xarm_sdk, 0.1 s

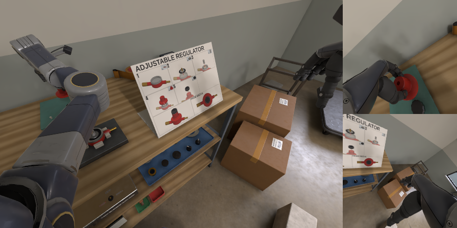R 481 -255 292, 0 0 -100, 100 0 0, 96, tips 15 -12 123, 21 106 124, 4 106 125, -13 107 122, -28 104 102. L 572 646 118, 1 0 -100, -62 -79 0, 34, tips 15 -20 124, 24 -68 125, 6 -69 125, -10 -40 59, -21 -40 53. Base. Head 12 44. Camera 115 18 495, 70 15 -70, 21 -98 0
right.set_servo_cartesian([480.9, -255.4, 292.3, -179.9, 0.0, 90.0])
right.set_gripper_position(850)
right.move_thumb(14.9, -12.0, 123.1)
right.move_index(21.1, 105.6, 124.2)
right.move_middle(3.9, 106.3, 125.3)
right.move_ring(-12.5, 106.7, 121.6)
right.move_little(-28.1, 104.4, 102.2)
left.set_servo_cartesian([572.0, 646.0, 118.3, -179.8, -0.4, -38.0])
left.set_gripper_position(298)
left.move_thumb(14.7, -20.1, 124.1)
left.move_index(23.7, -68.0, 125.0)
left.move_middle(6.1, -69.5, 125.1)
left.move_ring(-9.6, -40.0, 58.8)
left.move_little(-21.1, -39.7, 53.0)
base.move(0.0, 0.0, 0.0)
head.move(12.1, 44.0)

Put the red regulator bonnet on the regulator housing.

right.set_servo_cartesian([480.8, -256.0, 291.8, -179.9, 0.0, 90.0])
left.set_servo_cartesian([543.8, 606.2, 136.6, -180.2, -0.1, -34.5])
left.set_gripper_position(167)
left.move_thumb(17.9, -50.1, 115.1)
left.move_index(22.0, -54.4, 120.8)
left.move_middle(6.1, -55.4, 119.1)
left.move_ring(-9.7, -41.1, 56.7)
left.move_little(-21.1, -40.7, 52.0)
base.move(0.1, 0.0, 0.0)
